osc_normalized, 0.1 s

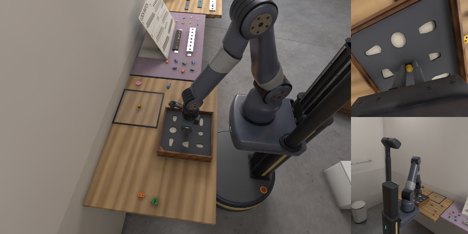R 377 111 60, 3 1 -100, -10 -99 -2, 19. Base. Camera 382 596 871, 6 -56 -83, -99 -12 1

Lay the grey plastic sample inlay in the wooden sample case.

[-0.004, -0.001, -0.016, 0.001, 0.013, -0.001, 0.84, 0.000, 0.000, 0.000]
